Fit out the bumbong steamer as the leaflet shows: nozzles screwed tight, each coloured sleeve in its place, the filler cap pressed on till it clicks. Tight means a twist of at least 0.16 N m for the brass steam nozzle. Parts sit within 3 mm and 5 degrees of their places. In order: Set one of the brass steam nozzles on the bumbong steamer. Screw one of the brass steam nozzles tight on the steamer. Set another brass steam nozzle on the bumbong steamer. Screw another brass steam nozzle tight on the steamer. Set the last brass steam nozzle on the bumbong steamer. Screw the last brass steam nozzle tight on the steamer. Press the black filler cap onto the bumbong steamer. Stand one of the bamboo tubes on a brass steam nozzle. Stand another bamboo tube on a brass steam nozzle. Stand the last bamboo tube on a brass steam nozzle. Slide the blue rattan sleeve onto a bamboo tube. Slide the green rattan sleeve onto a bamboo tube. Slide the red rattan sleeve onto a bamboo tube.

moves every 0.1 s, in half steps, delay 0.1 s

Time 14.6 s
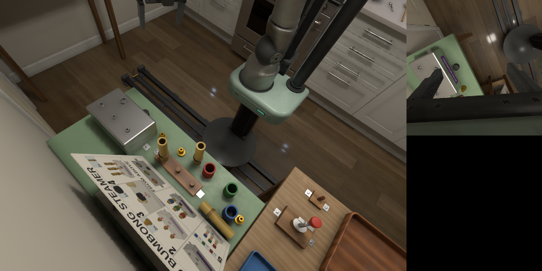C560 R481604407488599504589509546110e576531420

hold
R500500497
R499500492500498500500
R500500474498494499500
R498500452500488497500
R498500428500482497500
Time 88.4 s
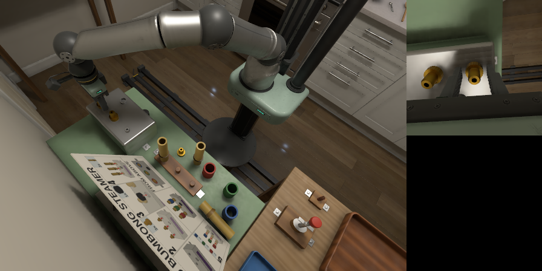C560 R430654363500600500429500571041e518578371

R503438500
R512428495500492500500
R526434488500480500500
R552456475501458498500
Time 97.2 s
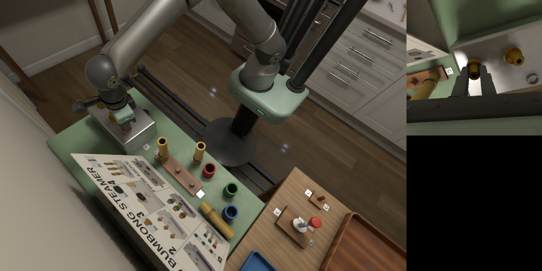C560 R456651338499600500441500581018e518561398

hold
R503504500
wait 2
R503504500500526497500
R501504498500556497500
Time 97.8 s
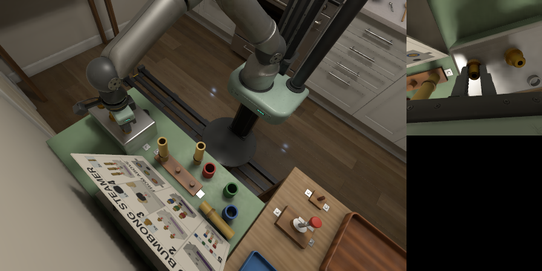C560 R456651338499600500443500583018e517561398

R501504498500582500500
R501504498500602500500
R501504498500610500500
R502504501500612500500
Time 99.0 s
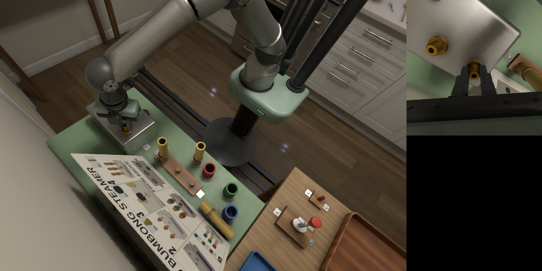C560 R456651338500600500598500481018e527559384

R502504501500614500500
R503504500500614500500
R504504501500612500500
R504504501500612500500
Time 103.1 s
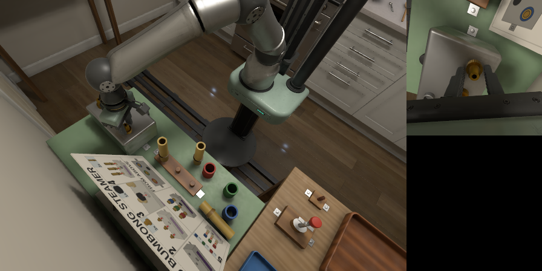C560 R456651338500600500493500400033e532560375

R500500500500390500500
R502500501500390500500e490496518
R500500500500388500500
R500500500500388500500
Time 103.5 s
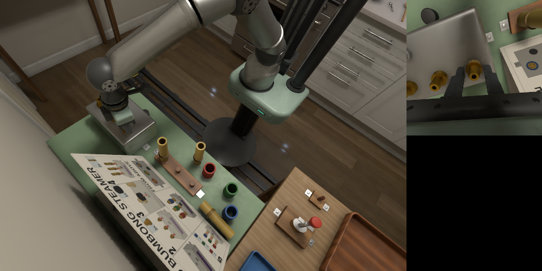C560 R456651338500600500570500429033e529559380

R500498500500390500500
R500500500500390500500
R498500499500388500500
R500500500500390500500
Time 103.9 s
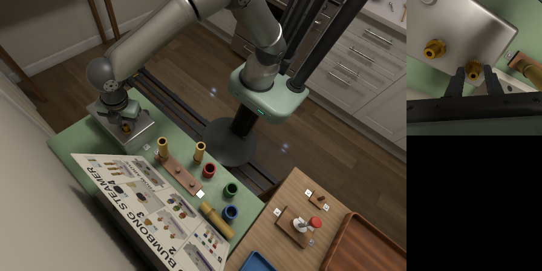C560 R456651338500600500600500495033e527559384

R500500500500390500500
R500502500500390500500
R500500500500390500500
R502500501500390500500
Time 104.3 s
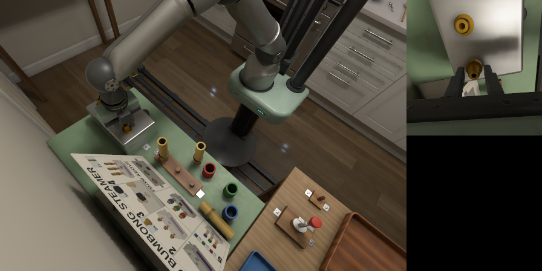C560 R456651338500600500569500572033e523559389

R500500500500390500500
R500502500500388500500
R500502500500392500500
R500500500500410500500
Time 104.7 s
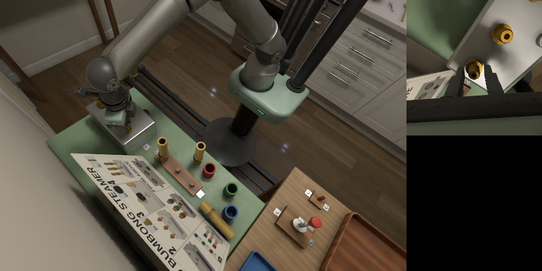C560 R456651338500600500492500600033e519560394

R500498500500428500500
R500500500500454500500
R500502500500476500467
R500500500500490500500
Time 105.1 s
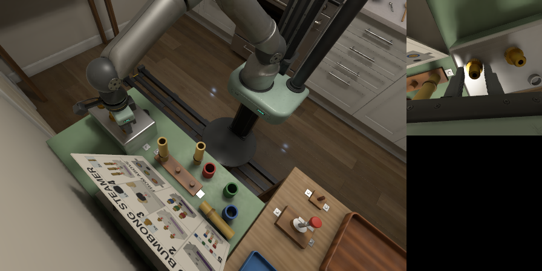C560 R456651338500600500441500580033e517561398

hold
hold
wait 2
R501500498498526499500
R501500498498556499500
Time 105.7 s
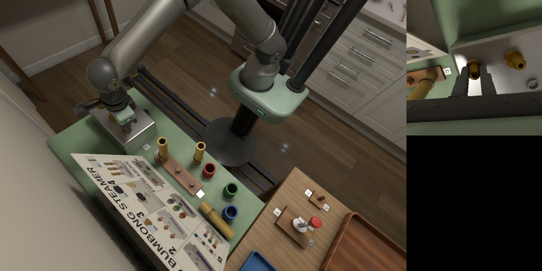C560 R456651338500600500439500579018e517561398

R501500498500582500500
R501500498500602500500
R500500500500612500500
R500500500500612500500
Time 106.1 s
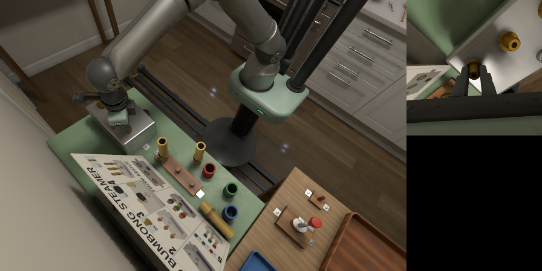C560 R456651338500600500502500600018e520560393

R500500500500612500500
R502500501500612500500
R502500501500612500500
R502500501500612500500
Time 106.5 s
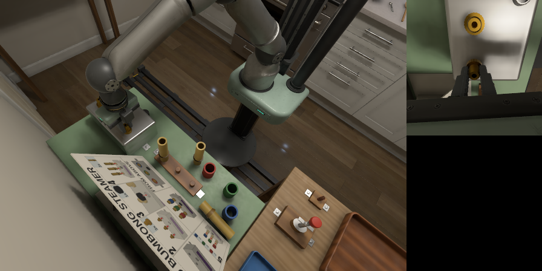C560 R456651338500600500570500572018e523559389

R502500501500612500500
R502500501500612500500
R502500501500614500500
R502500501500614500500
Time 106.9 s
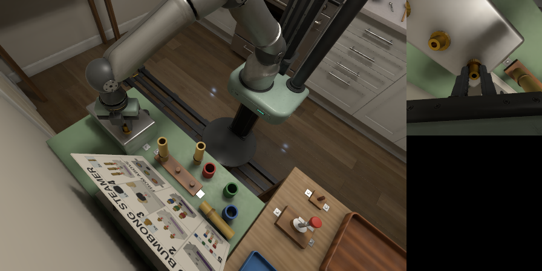C560 R456651338500600500600500495018e526559384

R503500503500612500500
R503500503500612500500
R504500501500612500500
R504500501501612498500
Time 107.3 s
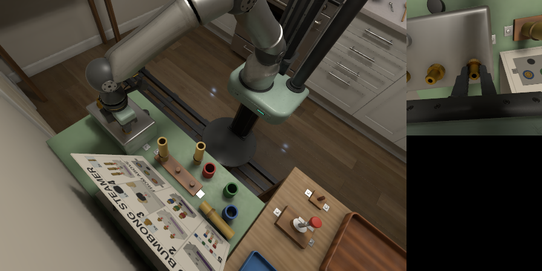C560 R456651338500600500560500420018e530559379

R504500501501612498500
R504500501500612500500
R504500501500612500500
R504500501500612500500
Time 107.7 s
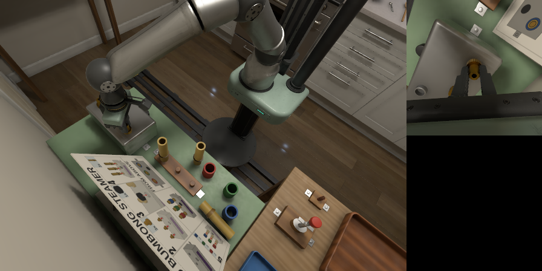C560 R456651338499600500479500402018e533560374

R503500500498612499500
R504500498498612499500
R504500498500612500500
R504500498500612500500
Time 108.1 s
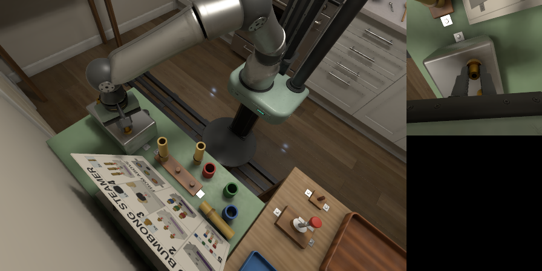C560 R456652338500600500412500452018e536562368

R503500500500612500500
R503500500500612500500
R501500498500612500500
R501500498500608500500
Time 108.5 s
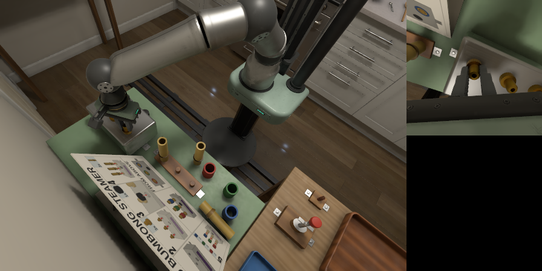C560 R456652338500600500406500535018e539565362

R501500498500592500500
R501500498500568500500
R501500498500536500500
R501500498500512500500
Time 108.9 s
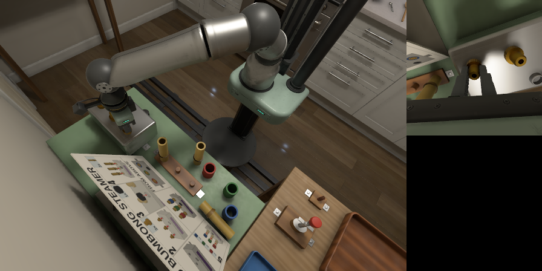C560 R456652338500600500453500588018e541569357

hold
hold
R501500498500498500525
hold
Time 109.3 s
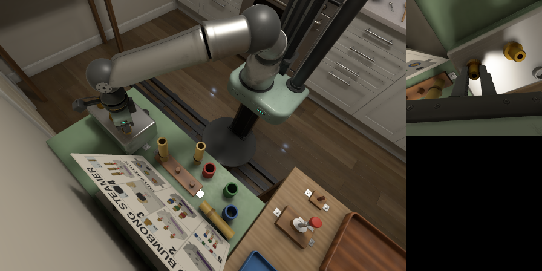C560 R456652338500600500455500589018e541569357

hold
hold
R499502502500496500500
R499502502500474500500
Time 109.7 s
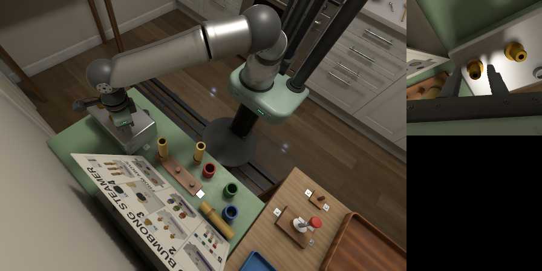C560 R456652338500600500454500589043e541569357

R500502500500448500500
R502502501500420500500e494490513
R500502500500398500500
R500502500500390500500
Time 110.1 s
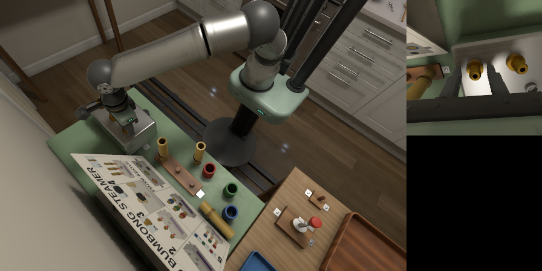C560 R456652338500600500425500566043e540567359

R500502500500390500500
R500502500500390500500
R500504500500390500500
R499502502500390500500
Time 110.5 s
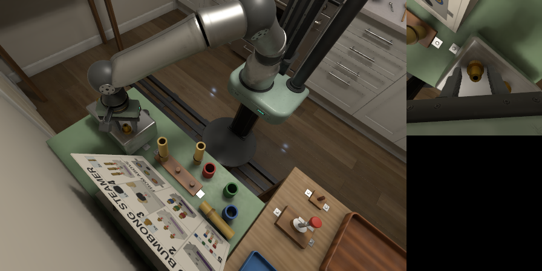C560 R456653338500600500401500488043e537564365

R500502500501388498500
R500502500500388500500
R500504500498390499500
R500504500501390498500
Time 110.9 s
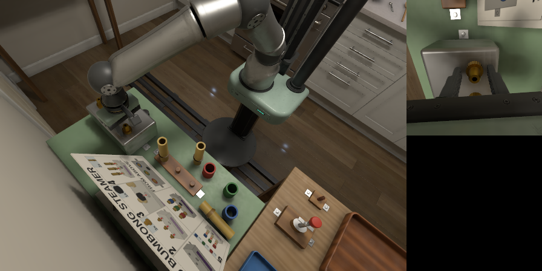C560 R456653338500600500453500412043e533561373

R500504500500390500500
R500502500500390500500
R499502502500390500500
R500504500500390500500
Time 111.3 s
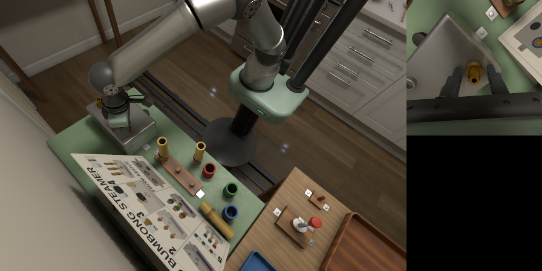C560 R456654338500600500525500403043e530560377

R502502501500390500500
R500502500501390498500
R500502500501390498500
R500502500500388500500
